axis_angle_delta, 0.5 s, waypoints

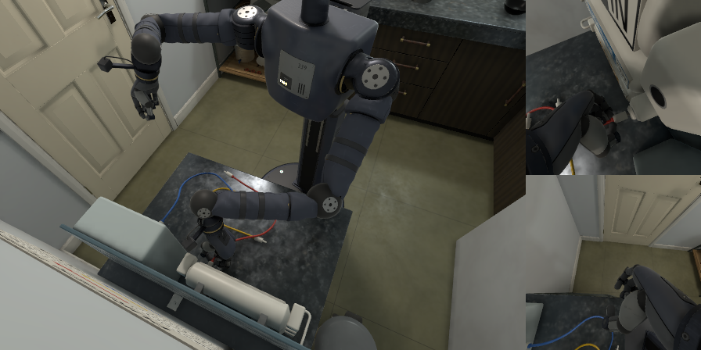R 490 -275 255, 35 38 -86, -4 -91 -42, 20, tips 17 23 106, 17 71 108, 6 44 74, -10 40 66, -21 39 59. L 637 116 43, 44 -28 -85, 27 -86 42, 0, tips 17 -38 105, 19 -57 107, 7 -44 71, -10 -40 63, -21 -40 56. Base. Camera 698 414 855, -40 -39 -83, -66 75 -4

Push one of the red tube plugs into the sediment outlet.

right position: -0.3 -0.1 0.2; rotation: -0.77 -0.56 0.29 0.3; gripper: 2.0; thumb: 0.0 0.0 0.0; index: 0.0 0.0 0.0; middle: 0.0 0.0 -0.1; ring: 0.0 0.0 -0.1; little: 0.0 0.0 0.0
left position: 2.1 0.6 0.2; rotation: -0.12 0.34 0.93 7.5; thumb: 0.5 -2.6 -2.0; index: 0.6 2.6 -2.0; middle: 0.0 0.0 -0.6; ring: 0.0 -0.1 -0.6; little: 0.0 -0.1 -0.4
base: 0.0 0.0 0.0
